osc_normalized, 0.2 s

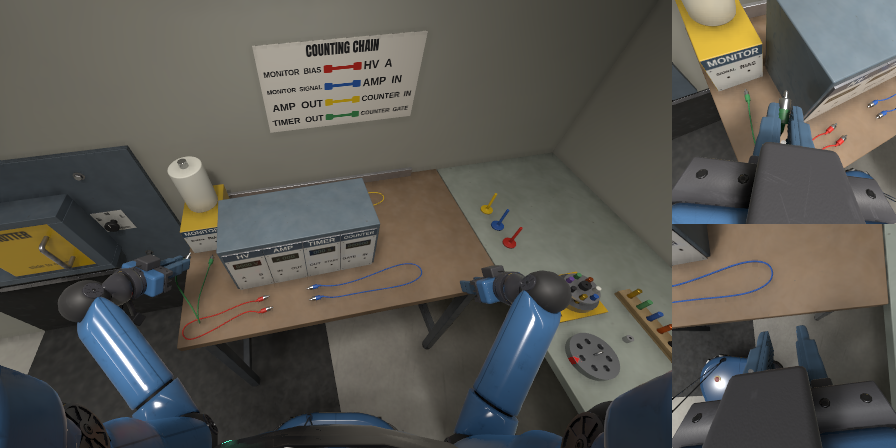R 439 -354 190, 49 14 -86, 26 -97 -1, 28. L 485 387 223, 72 -30 -62, -39 -92 0, 13. Base. Head 0 52. Camera 97 -15 876, 62 1 -79, 0 -100 -1

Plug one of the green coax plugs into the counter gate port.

[0.000, 0.000, 0.000, 0.000, 0.000, 0.000, 0.40, -0.209, 0.016, 0.211, -0.062, -0.132, -0.006, 1.00, 0.000, 0.000, 0.000, 0.000, 0.000]
